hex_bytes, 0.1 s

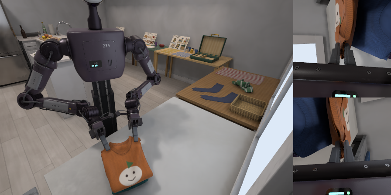R -171 553 457, 54 46 -70, 20 -88 -43, 7. L -42 554 513, 16 46 -87, -19 88 43, 9. Base. Camera 691, 1 51 86, 100 -2 0

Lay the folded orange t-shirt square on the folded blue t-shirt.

8057AD7EB7AF809802F118018517E08457FD816EEA800800800
